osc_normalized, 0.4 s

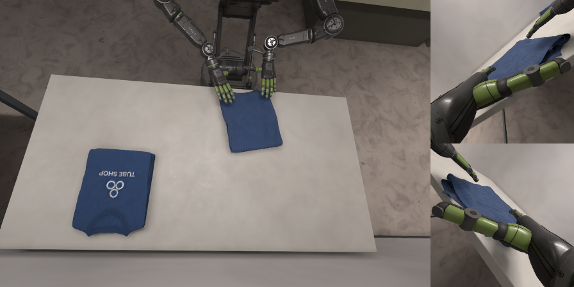R 564 -148 808, 35 18 -92, 82 41 39, 96, tips 123 3 33, 27 143 97, 5 152 103, -18 145 97, -39 125 83. L 520 63 811, 39 -1 -92, -92 3 -39, 96, tips 123 -5 34, 27 -142 99, 5 -151 105, -18 -145 98, -38 -125 83. Base. Camera 1150 -282 1740, -31 9 -95, 0 100 10

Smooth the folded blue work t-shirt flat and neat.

[-0.088, -0.017, -0.032, 0.000, 0.000, 0.000, -1.00, 0.000, 0.000, 0.000, 0.000, 0.000, 0.000, 0.000, 0.000, 0.000, 0.000, 0.000, 0.000, 0.000, 0.000, 0.000, -0.078, -0.020, -0.028, 0.000, 0.000, 0.000, -1.00, 0.000, 0.000, 0.000, 0.000, 0.000, 0.000, 0.000, 0.000, 0.000, 0.000, 0.000, 0.000, 0.000, 0.000, 0.000, 0.000, 0.000, 0.000]
